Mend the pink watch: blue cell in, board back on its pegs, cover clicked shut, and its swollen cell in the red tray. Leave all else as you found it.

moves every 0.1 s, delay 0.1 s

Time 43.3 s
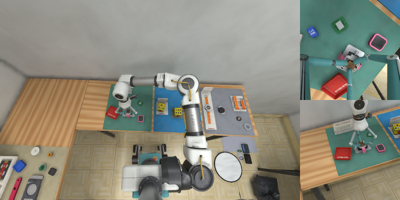C567 R462725323499599489496489401019t500486665i516507667m485507667e549632325

R499496499489500500500
R499496499489500501500
R499496499488500501500t500507497i483496491m517495491
R499496499487500501500
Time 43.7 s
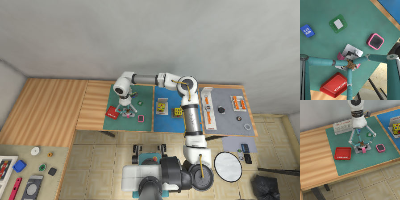C567 R462724323499597477496477403019t500486665i516507667m485507667e549637326

R499496500486500500500
R499496501486500500500t500504499m518496491
R499496501489500500500i482496491
R499496500493500501500
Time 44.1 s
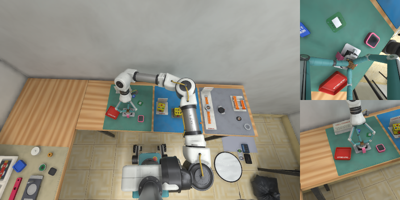C567 R461723322499593462496462407017t500489665i516508667m485507667e548643327

R499495499m518497491
R500496498498500500500t500503499
R500497499
Rt500502499i482496490
